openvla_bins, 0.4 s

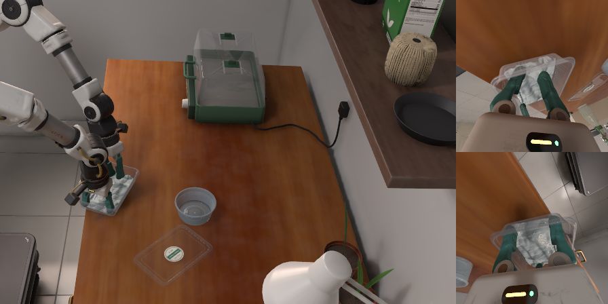R -339 136 1518, -8 73 68, -96 -24 15, 53. L -310 57 1606, 15 89 43, 80 15 -59, 20. Camera 1141, 9 -75 -65

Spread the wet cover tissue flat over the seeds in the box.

126 127 129 128 128 128 187 128 128 128 128 128 128 72
